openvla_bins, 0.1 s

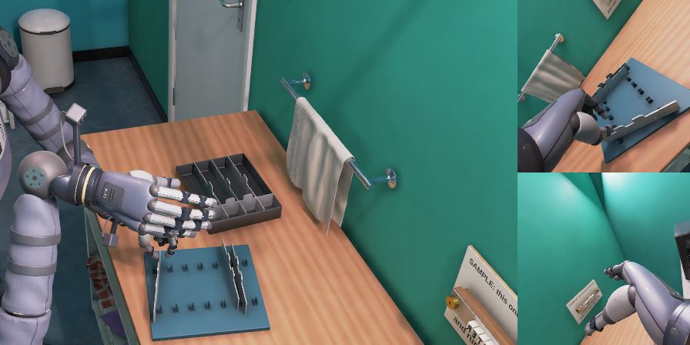R -105 34 1097, 82 7 57, 53 28 -80, 96, tips 15 -12 123, 21 106 124, 4 106 125, -13 107 122, -28 104 102. L -219 182 1608, 1 69 72, -99 11 -8, 4, tips 15 -33 124, 16 -61 126, 6 -44 74, -10 -40 66, -21 -39 60. Base. Camera 1227, 8 -80 -60

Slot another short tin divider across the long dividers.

128 128 128 128 128 128 255 128 128 128 128 128 128 128 128 128 128 128 128 128 128 128 127 131 129 129 126 127 11 128 128 128 128 128 128 128 128 128 128 128 128 128 128 128 128 128 128
